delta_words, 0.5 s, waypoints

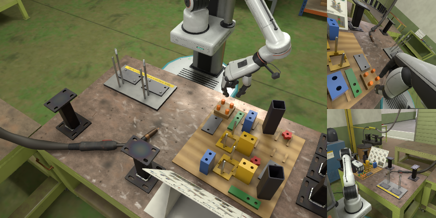R 276 870 832, -1 100 2, -100 -1 9, 15, tips 21 40 177, 22 92 178, 9 62 106, -14 57 94, -30 55 84. Base. Camera 981, -4 76 65, 100 5 0

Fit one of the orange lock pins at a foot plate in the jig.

R right 7 down 12 near 5 ccw 2t500500500i500500500m500500500l500501499
